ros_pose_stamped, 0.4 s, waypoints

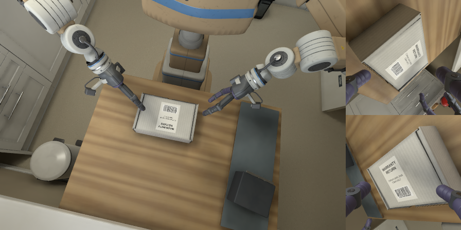R 457 -135 994, 27 56 -78, -48 -62 -62, 80, tips 0 -48 146, 0 49 146. L 416 112 991, 40 -60 -70, 75 -22 62, 80, tips 0 48 146, 0 -48 146. Base. Camera 641 5 1547, -28 -1 -96, -20 98 5
right_pose: {position: {x: 0.4574, y: -0.1355, z: 0.9944}, orientation: {x: -0.900, y: 0.284, z: -0.049, w: 0.328}}
right_gripper: {position: 0.0804}
right_thumb: {thumb_x: 0.0000, thumb_y: -0.0482, thumb_z: 0.1459}
right_index: {index_x: 0.0000, index_y: 0.0487, index_z: 0.1465}
left_pose: {position: {x: 0.4159, y: 0.1120, z: 0.9909}, orientation: {x: 0.782, y: 0.487, z: 0.011, w: 0.388}}
left_gripper: {position: 0.0801}
left_thumb: {thumb_x: 0.0000, thumb_y: 0.0484, thumb_z: 0.1463}
left_index: {index_x: 0.0000, index_y: -0.0484, index_z: 0.1463}
base: {forward: 0.0000, left: 0.0000, turn_left: 0.000}

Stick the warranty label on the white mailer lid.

right_pose: {position: {x: 0.4310, y: -0.1932, z: 1.0158}, orientation: {x: -0.884, y: 0.315, z: -0.059, w: 0.340}}
right_gripper: {position: 0.0794}
right_thumb: {thumb_x: 0.0000, thumb_y: -0.0485, thumb_z: 0.1461}
right_index: {index_x: 0.0000, index_y: 0.0483, index_z: 0.1465}
left_pose: {position: {x: 0.4093, y: 0.1816, z: 1.0136}, orientation: {x: 0.821, y: 0.432, z: 0.045, w: 0.370}}
left_gripper: {position: 0.0802}
left_thumb: {thumb_x: 0.0000, thumb_y: 0.0481, thumb_z: 0.1454}
left_index: {index_x: 0.0000, index_y: -0.0478, index_z: 0.1463}
base: {forward: 0.0001, left: 0.0001, turn_left: 0.000}
